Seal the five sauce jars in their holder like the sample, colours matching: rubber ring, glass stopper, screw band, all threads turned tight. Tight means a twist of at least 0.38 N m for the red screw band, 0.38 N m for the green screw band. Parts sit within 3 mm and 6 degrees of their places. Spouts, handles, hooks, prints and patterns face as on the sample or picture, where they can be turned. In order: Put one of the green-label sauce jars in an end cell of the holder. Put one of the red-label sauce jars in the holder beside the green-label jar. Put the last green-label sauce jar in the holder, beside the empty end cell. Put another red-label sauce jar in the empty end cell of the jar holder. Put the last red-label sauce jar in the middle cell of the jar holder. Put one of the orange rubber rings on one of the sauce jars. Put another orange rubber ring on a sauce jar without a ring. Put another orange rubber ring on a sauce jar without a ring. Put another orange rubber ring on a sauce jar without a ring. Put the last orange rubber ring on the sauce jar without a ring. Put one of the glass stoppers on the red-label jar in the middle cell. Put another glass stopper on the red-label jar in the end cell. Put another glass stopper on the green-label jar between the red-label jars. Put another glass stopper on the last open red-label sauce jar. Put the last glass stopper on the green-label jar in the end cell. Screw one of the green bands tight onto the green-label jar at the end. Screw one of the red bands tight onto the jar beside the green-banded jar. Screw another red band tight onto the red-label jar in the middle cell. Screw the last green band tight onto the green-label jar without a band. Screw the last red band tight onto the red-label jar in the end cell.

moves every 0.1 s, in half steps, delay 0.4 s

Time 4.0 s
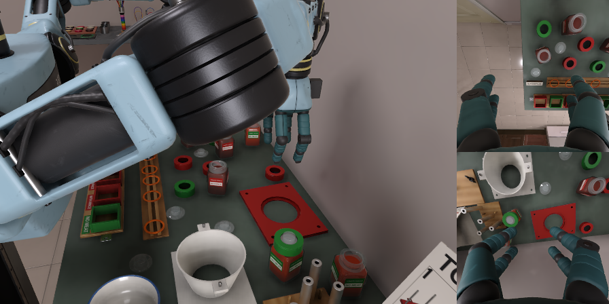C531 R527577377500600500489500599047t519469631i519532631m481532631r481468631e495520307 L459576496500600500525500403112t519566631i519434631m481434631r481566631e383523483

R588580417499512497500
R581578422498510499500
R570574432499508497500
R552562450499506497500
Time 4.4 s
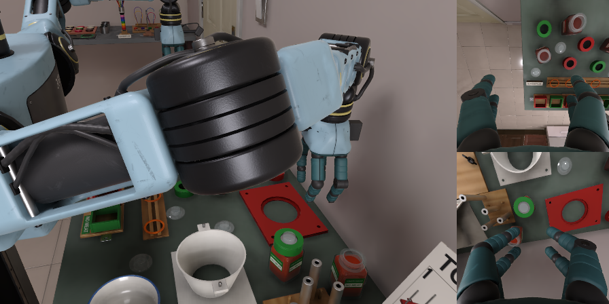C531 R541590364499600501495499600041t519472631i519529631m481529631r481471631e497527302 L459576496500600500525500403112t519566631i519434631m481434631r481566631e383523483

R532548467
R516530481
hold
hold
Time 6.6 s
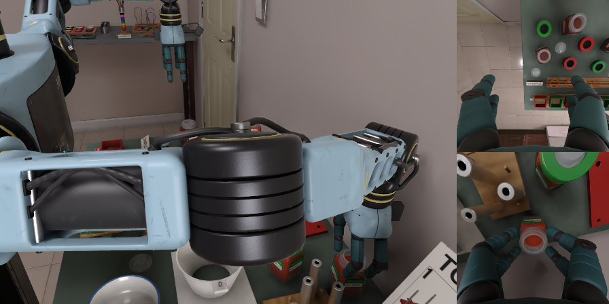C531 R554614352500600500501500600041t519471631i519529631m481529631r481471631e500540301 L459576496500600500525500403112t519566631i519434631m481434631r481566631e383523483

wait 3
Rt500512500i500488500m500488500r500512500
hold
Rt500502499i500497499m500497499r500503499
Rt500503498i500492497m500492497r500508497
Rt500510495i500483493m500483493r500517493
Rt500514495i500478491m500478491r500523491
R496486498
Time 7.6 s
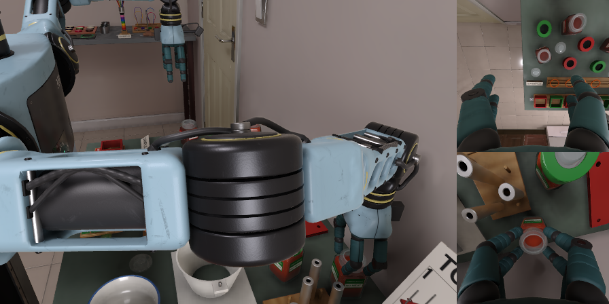C531 R554614352500600500501500600026t519479632i519522632m481522632r481478632e500540300 L459576496500600500525500403112t519566631i519434631m481434631r481566631e383523483

R496468498
R495436497500498500500
R491404500500496500500e491456496
R481380502500492500500e487444491
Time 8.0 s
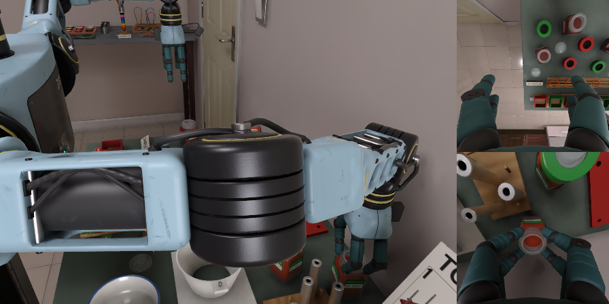C531 R554615352500600500501500600023t519480630i519520630m481520630r481480630e500540300 L459576496500600500525500403112t519566631i519434631m481434631r481566631e383523483

R470368507500492500500e483440489
R447374512500490500500e479440483
R424390518500492500500e478444478
R401418524500492500500e477452471
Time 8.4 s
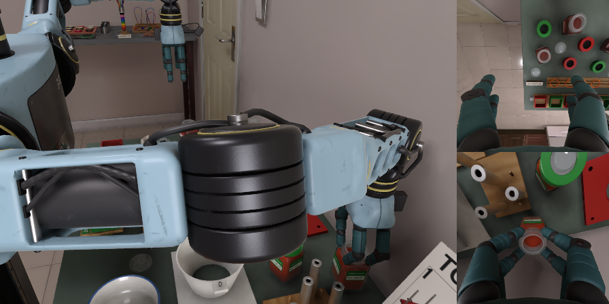C531 R554605352500600500500500600023t519481630i519520630m481520630r481480630e499535299 L459576496500600500525500403112t519566631i519434631m481434631r481566631e383523483

R382450531499492502500e478462471
R371476534499490502500e481470475
R366492536499490502500e485476481
R363502537499490502500e486476488
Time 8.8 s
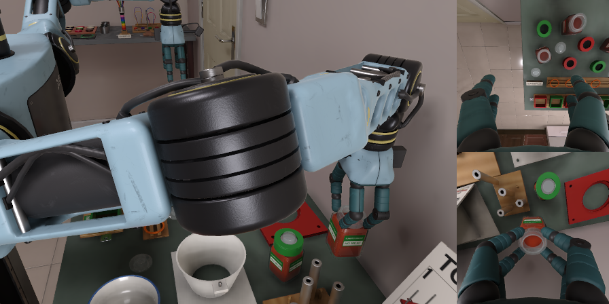C531 R546587354501600500495500600023t519481630i519520630m481520630r481480630e495525295 L459576496500600500525500403112t519566631i519434631m481434631r481566631e383523483

R361504538501490503500
R361508538501492503500
R361506538501492503500
R361508538501492503500e494478521
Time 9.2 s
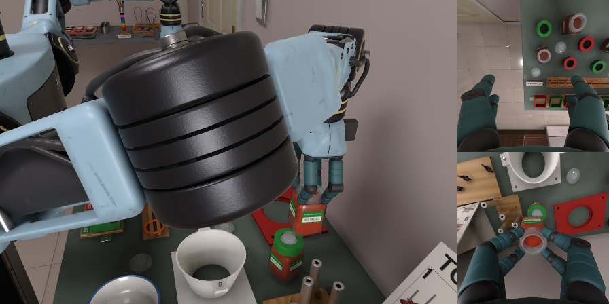C531 R527582360501600500490500600023t519481630i519520630m481520630r481480630e492521291 L459576496500600500525500403112t519566631i519434631m481434631r481566631e383523483

R361506536501490503500e494474530
R361508536501490503500e494472539
R361510536501490503500e496476549
R367512534502492501500e495476555
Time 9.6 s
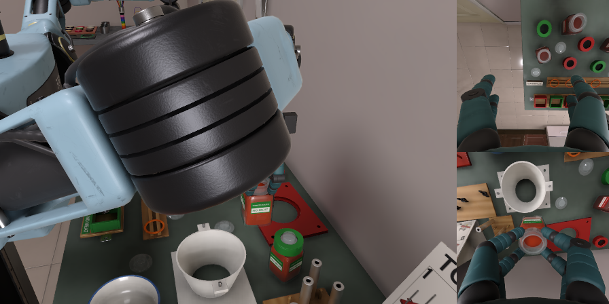C531 R506584366501600500486500599023t519481630i519520630m481520630r481480630e491518292 L459576496500600500525500403112t519566631i519434631m481434631r481566631e383523483

R379516532502492501500e495480560
R400520526
R426522519501496503500
R453520510
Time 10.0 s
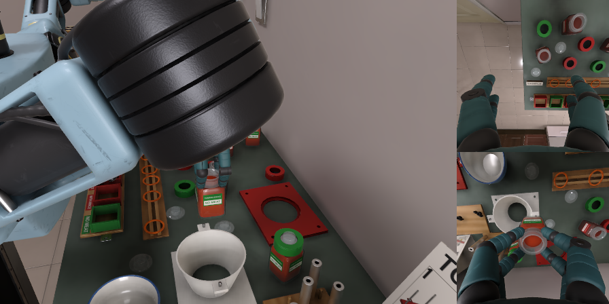C531 R486585373500600500481500598023t519481630i519520630m481520630r481480630e490513299 L459576496500600500525500403112t519566631i519434631m481434631r481566631e383523483

R474514503
R487506500
hold
hold
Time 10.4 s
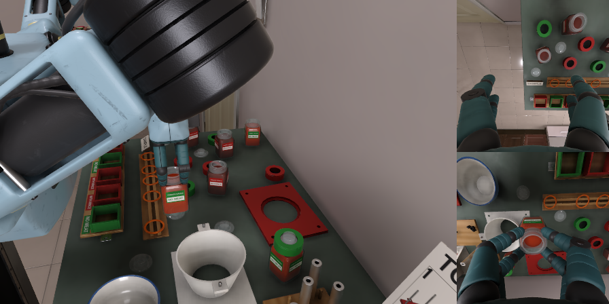C531 R471588377501600500478500597023t519481630i519520630m481520630r481480630e490511306 L459576496500600500524500403112t519566631i519434631m481434631r481566631e383523483

hold
hold
B497502500
B488509500
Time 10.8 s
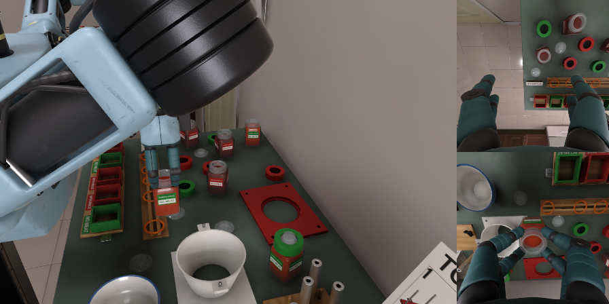C531 R469589377500600500478500597023t519481630i519520630m481520630r481480630e490511307 L459576496500600500524500403112t519566631i519434631m481434631r481566631e383523483

B476518500
B465527500
B457533500
B453536500
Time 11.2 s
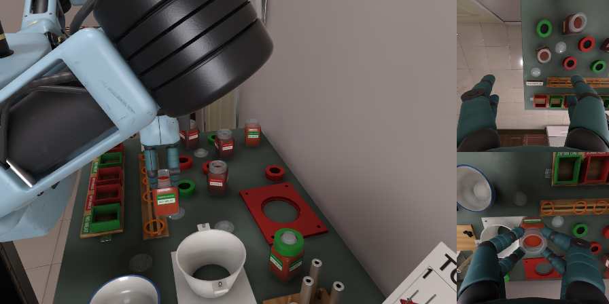C531 R468590378499600501478499597023t519481630i519520630m481520630r481480630e488512308 L458576496499600500525500403112t519566631i519434631m481434631r481566631e381523484

B454535500
B459531500
Rt499511496i501480492m501480492r501521491 B467525500
B478516500
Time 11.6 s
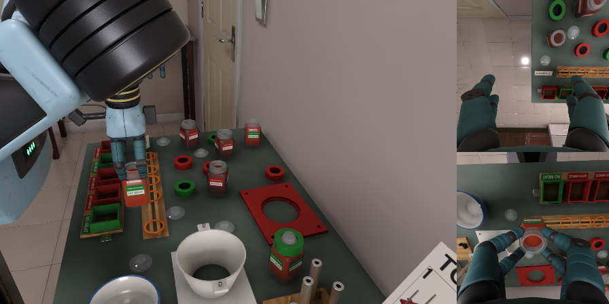C531 R447589387500600500477500597023t519481630i519520630m481520630r481480630e468511317 L437576505500600500525500403112t519566631i519434631m481434631r481566631e361522492

B491507500
hold
hold
hold
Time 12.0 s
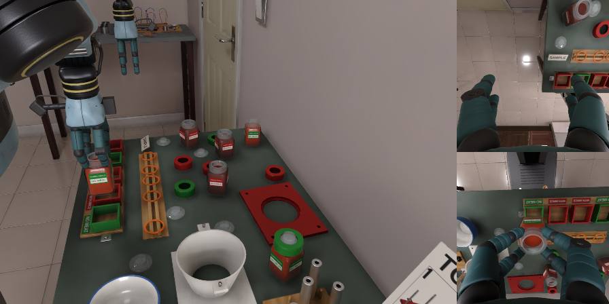C531 R431589394500600500478500597023t519481630i519520630m481520630r481480630e454512322 L421576512500600500524500403112t519566631i519434631m481434631r481566631e347523499

hold
hold
hold
hold
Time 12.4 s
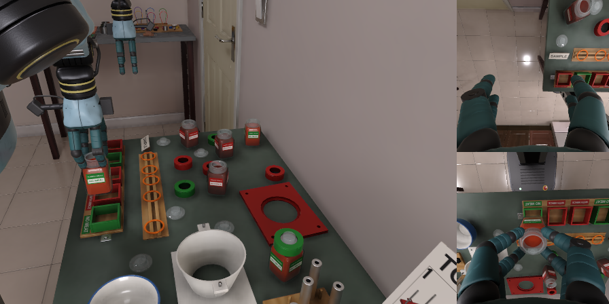C531 R431590394499600500478499597023t519481630i519520630m481520630r481480630e452512323 L421576512499600500524500403112t519566631i519434631m481434631r481566631e345523500

hold
hold
hold
hold
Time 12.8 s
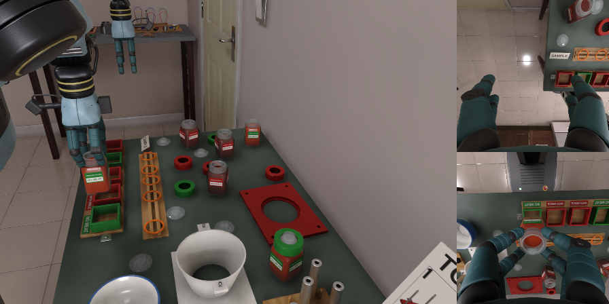C531 R430589394500600500477500597023t519481630i519520630m481520630r481480630e451512324 L420576512500600500525500403112t519566631i519434631m481434631r481566631e345523500

R497520496
R497544496
R497566496
R496572498
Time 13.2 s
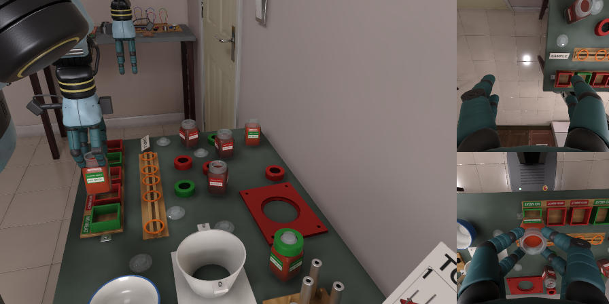C531 R430589394500600500478500597023t519481630i519520630m481520630r481480630e451512324 L420576512500600500524500403112t519566631i519434631m481434631r481566631e345523500

R496564498e508516529
R497550496e505512522
R497530496i501480492m501480492r501521491e502506514
Re503506508
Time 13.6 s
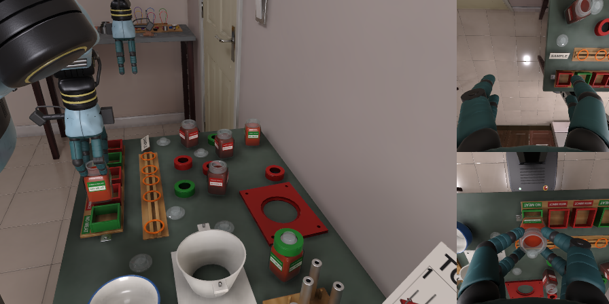C531 R430598394500600500478500597023t519481630i519520630m481520630r481480630e453515326 L420576512500600500524500403112t519566631i519434631m481434631r481566631e345523500

hold
hold
Rt499510497i501480492m501480492r501521491
Ri501480492m501480492r501521491
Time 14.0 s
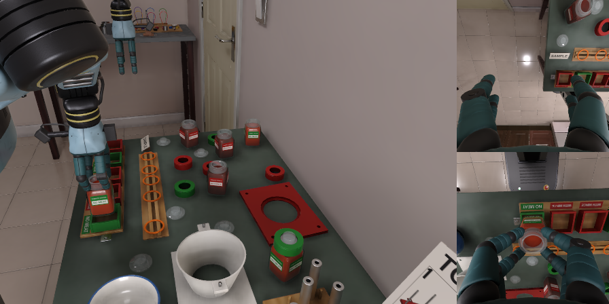C531 R430604394500600500478500597023t519481630i519520630m481520630r481480630e454516329 L420576512500600500524500403112t519566631i519434631m481434631r481566631e345523500

Ri501480492m501480492r501521491
R499502497499500497500i501480492m501480491r501521490
R499506497i501481492m501480491r501521490
R501512498i501481493m501480492r501521491
R499514497i501481492m501480492r501521491
R499514497
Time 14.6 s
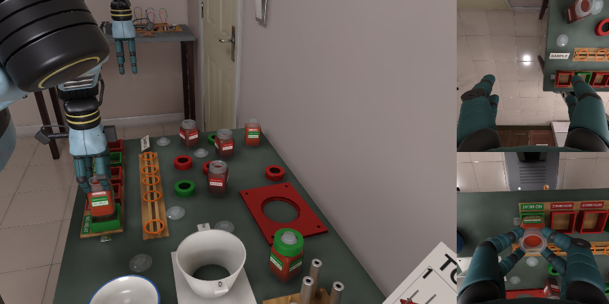C531 R430605394500600500478500597023t518480630i519520630m481520630r481480630e454516329 L420576512500600500524500403112t519566631i519434631m481434631r481566631e345522500

R499514497
R499514497
R499514497
R499514497
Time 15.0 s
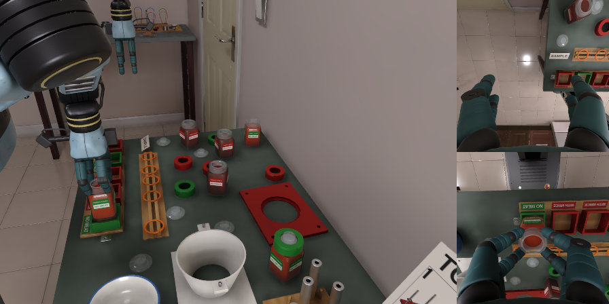C531 R430607394501600500478501597023t518480630i519520630m481520630r481480630e454517330 L420576512500600500524500403112t519566631i519434631m481434631r481566631e345522500

R499512497
R499512497
R497514496
R497514496
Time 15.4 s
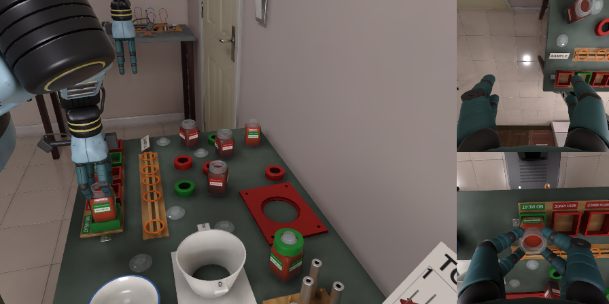C531 R430609394501600500477500597023t518480630i519520630m481520630r481480630e455518331 L420576512500600500524500403112t519566631i519434631m481434631r481566631e345522500

R499514497
hold
hold
hold
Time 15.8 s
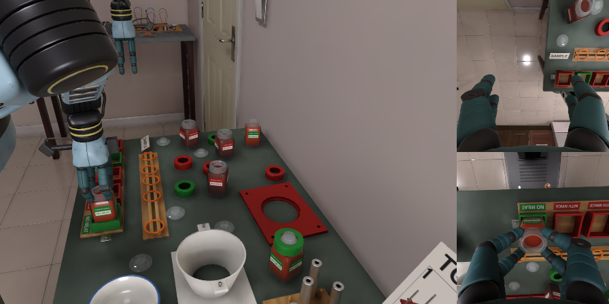C531 R430611394501600500478500597023t518480630i519520630m481520630r481480630e455519332 L420576512500600500524500403112t519566631i519434631m481434631r481566631e345522500

Rt500508498i501485495m501485495r501516494
R498496499499500502500t500503499i500495498m500495498r500506498
R499480497t500499500i500501500m500501500r500499500
R502462492t500497500i500503500m500503500r500497500
R518444469t500495500i500504500m500504500r500496500e491476442
R537436440t500493500i500507500m500507500r500494500e487476404
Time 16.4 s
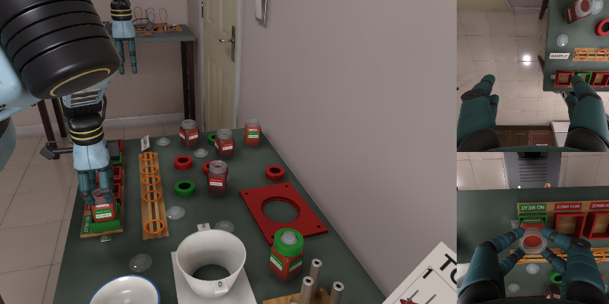C531 R430613394501600500478500597023t519480630i519520630m481520630r481480630e456520332 L420576512500600500524500403112t519566631i519434631m481434631r481566631e345522500

R555438416i500506501m500506501e483484378
R565446401t500497501r500496501e478496360
R569454393500500500500e470508358
R570458390e460516360
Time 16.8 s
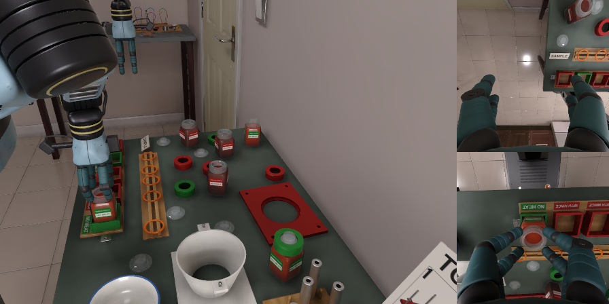C531 R431609393500600499478500597030t519477630i519523630m481523630r481477630e455518329 L420576512500600500524500403112t519566631i519434631m481434631r481566631e345522500

R570460390e453524365
R570460390e448532376
R571462388e443538385
R573462389e442540397
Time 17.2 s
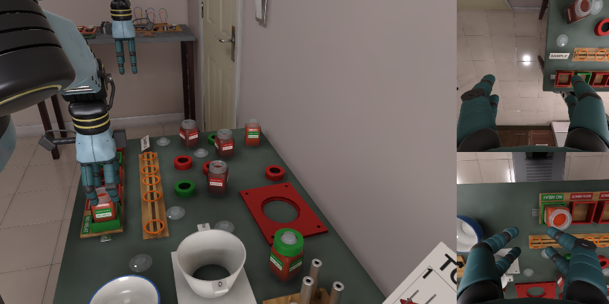C531 R442599377500600500478499597041t519471631i519529631m481529631r481471631e450517303 L420576512500600500524500403112t519566631i519434631m481434631r481566631e345523500

R573464389
R571466388
R567472397
R560480407
